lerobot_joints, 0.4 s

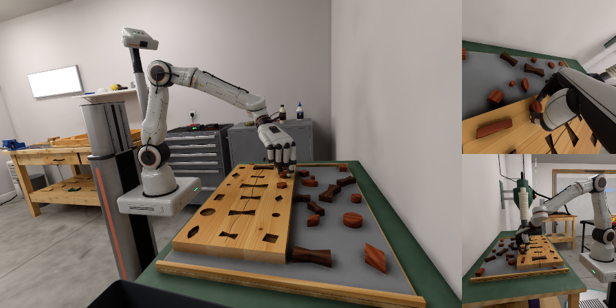R joints -10 11 109 -62 57 74, 644 -12 62, 3 -3 -100, 64 -76 5, 17, tips 22 41 176, 22 93 178, 9 64 89, -15 61 79, -31 59 72. Torso joints 394. Base. Camera 727 -876 369, -31 92 -25, 95 29 -10
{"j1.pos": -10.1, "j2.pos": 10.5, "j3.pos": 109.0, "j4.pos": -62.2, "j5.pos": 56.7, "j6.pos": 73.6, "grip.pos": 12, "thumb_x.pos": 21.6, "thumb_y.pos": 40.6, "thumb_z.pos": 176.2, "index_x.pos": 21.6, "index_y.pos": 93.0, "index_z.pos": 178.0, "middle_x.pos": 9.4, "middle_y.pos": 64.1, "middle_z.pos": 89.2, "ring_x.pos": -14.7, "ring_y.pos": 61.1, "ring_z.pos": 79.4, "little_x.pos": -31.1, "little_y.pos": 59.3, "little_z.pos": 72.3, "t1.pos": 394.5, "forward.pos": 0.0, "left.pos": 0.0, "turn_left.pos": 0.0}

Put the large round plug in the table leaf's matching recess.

{"j1.pos": -10.1, "j2.pos": 10.6, "j3.pos": 109.1, "j4.pos": -62.4, "j5.pos": 56.7, "j6.pos": 73.8, "grip.pos": 16, "thumb_x.pos": 21.5, "thumb_y.pos": 36.8, "thumb_z.pos": 176.0, "index_x.pos": 21.5, "index_y.pos": 96.5, "index_z.pos": 178.0, "middle_x.pos": 9.3, "middle_y.pos": 63.6, "middle_z.pos": 89.5, "ring_x.pos": -14.6, "ring_y.pos": 60.9, "ring_z.pos": 79.1, "little_x.pos": -29.9, "little_y.pos": 58.4, "little_z.pos": 72.8, "t1.pos": 394.4, "forward.pos": 0.0, "left.pos": 0.0, "turn_left.pos": 0.0}
